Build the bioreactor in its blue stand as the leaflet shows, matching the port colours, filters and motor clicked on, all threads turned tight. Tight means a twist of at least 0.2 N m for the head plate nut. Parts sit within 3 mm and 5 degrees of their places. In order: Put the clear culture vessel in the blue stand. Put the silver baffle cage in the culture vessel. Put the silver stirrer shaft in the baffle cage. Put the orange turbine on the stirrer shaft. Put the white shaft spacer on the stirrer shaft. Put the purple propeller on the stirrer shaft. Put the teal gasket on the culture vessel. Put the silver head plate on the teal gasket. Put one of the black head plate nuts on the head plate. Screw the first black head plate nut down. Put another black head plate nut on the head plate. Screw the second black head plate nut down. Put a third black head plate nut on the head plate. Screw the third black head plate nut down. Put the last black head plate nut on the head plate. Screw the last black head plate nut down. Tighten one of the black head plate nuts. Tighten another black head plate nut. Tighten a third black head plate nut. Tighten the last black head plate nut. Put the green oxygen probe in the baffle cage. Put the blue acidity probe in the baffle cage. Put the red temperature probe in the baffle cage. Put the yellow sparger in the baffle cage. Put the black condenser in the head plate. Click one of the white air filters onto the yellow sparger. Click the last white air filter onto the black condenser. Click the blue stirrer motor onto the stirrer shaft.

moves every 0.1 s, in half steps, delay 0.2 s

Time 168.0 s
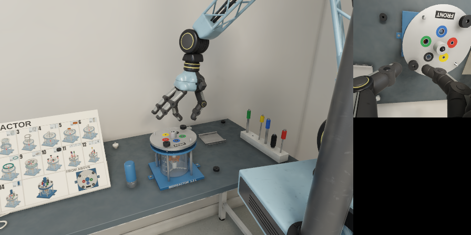C521 R511577449489599495410488457037t500469676i530625657m500528678r470624657e593442395

R584550456504426493500
R574572459504434495500
R564594466503444497500
R540616480503462499500
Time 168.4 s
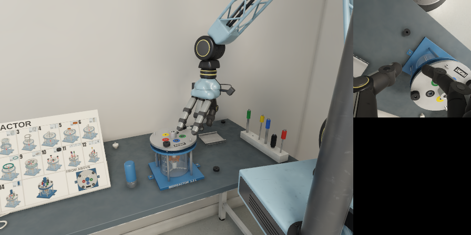C521 R528585440496600494445493417037t500469676i530625657m500528678r470624657e599440389

R520622490503482499500
R504606495501494498500
R501580498
R501544498
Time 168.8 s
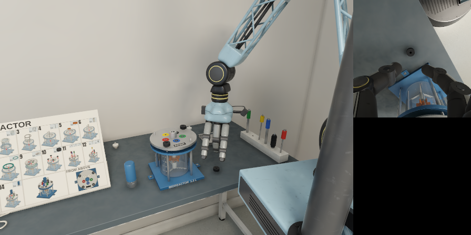C521 R537606436498600495471495404036t500469676i530625657m500528678r470624657e599445404

hold
hold
hold
R497526501
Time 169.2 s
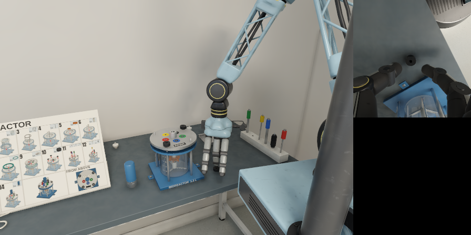C521 R537618435499600495471495404036t500469676i530625657m500528678r470624657e594450414

R495550503
R495558503
R497542501
R501522498
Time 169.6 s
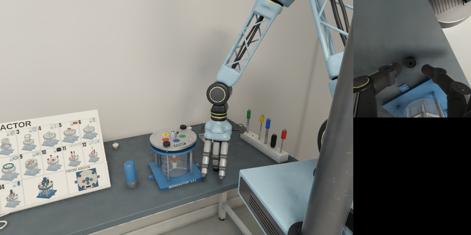C521 R537622435499600495471495404036t500469676i530625657m500528678r470624657e591453418

hold
hold
hold
R503504499
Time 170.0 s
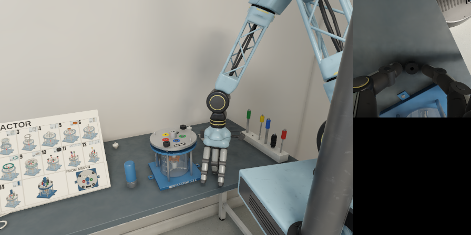C521 R537628435499600495471495404036t500469676i530625657m500528678r470624657e587455421

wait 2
Rt500503500m500497500
Rt500505500m500495500
hold
Rm500495500
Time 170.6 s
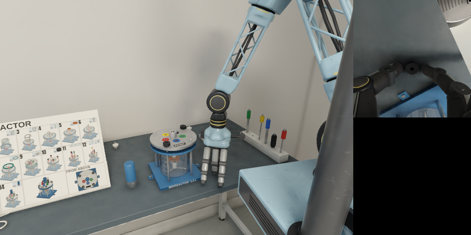C521 R537628436499600496471496404034t500470676i530625657m500527678r470624657e587455421

Rt500504500m500495500
Rt500504500m500495500
Rt500504500m500497500
Rt500500501m500499500
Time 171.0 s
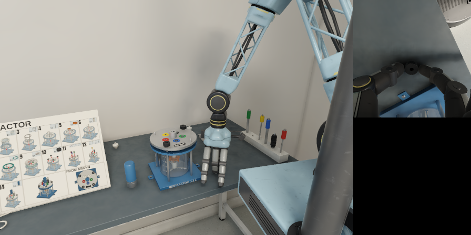C521 R537628436499600496471496404025t500473676i530625657m500521678r470624657e587455421

Rt500507498i500497502m500489496r500497503
Rt500513495i500494505m500478491r500495505
Rt500519493i500493506m500472487r500493506
Ri500492506m500474488r500492506
R501502498t500519493i500492506m500473488r500492506
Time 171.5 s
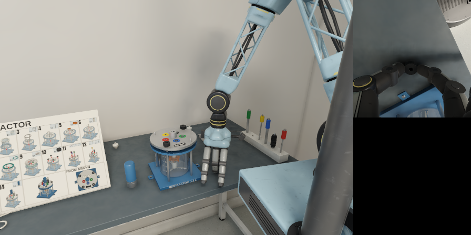C521 R537628436499600496471496404021t500474676i530622659m500518677r470623659e587455421

Rt500518493i500492506m500474488r500492506
Ri500492505r500492505
Ri500492505r500492505
Ri500492505r500492505
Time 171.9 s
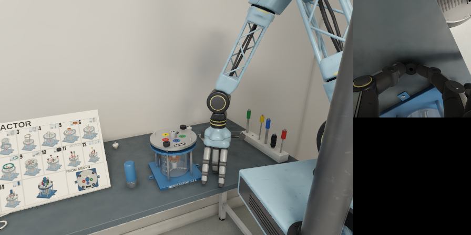C521 R537628435499600496471496404019t500476675i530613666m500518677r470613666e587455421

R501484498i500492505r500492505
R501454498i500492505r500492505
R503422499
R502398501
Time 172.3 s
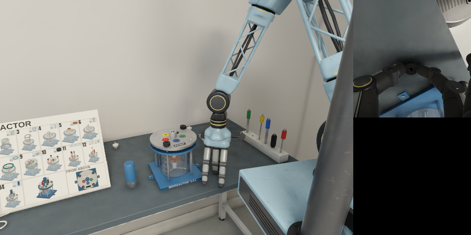C521 R537627435499600495471495404019t500476675i530604672m500518677r470604672e587455421

R499386502
R497378501
R485378501
R459386503
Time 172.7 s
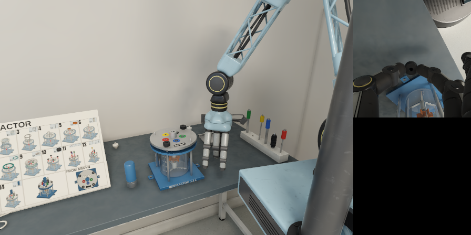C521 R537608435499600496471496404019t500476675i530598676m500518677r470598675e598446405

R428404508
R401428512
R386450513496500499500
R377468515
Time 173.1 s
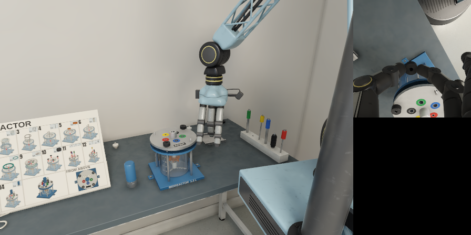C521 R530585436499600496471496404019t500476675i530598676m500518677r470598675e600440387

R374478513497500501500
R372484513497500501500
R372488513
R373496515
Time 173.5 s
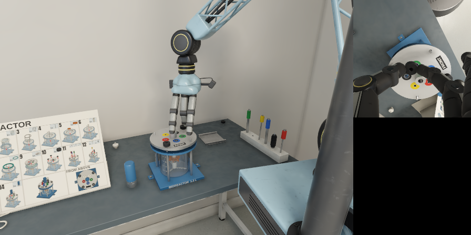C521 R506577439500600494471494404019t500476675i530598676m500518677r470598675e593445402

R389508512499500502500
R426530507
R465540503
R489526501
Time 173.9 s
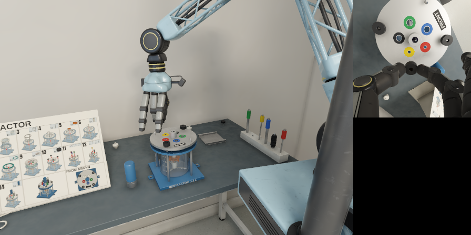C521 R480576441500600492471493404019t500476675i530598676m500518677r470598675e579454417

hold
R502500501
hold
hold
